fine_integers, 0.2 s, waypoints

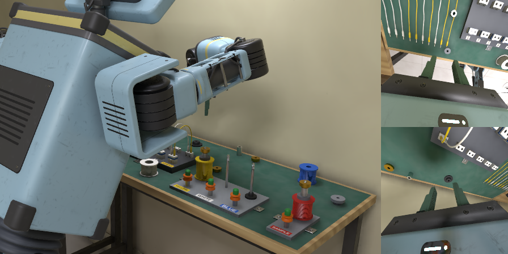R 582 75 164, 27 22 -94, -62 79 1, 41. L 360 365 161, -1 0 -100, 0 -100 0, 39. Base. Camera -593 -968 605, 70 64 -30, 68 -73 3
58225,7491,16389,-9142,26463,1759,4066,36004,36471,16065,-31375,-16,93,3944,0,0,0

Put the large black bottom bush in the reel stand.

61608,11486,16589,-13494,23956,3108,4066,35939,36509,15980,-31427,4,-2,3944,18,-3,-2
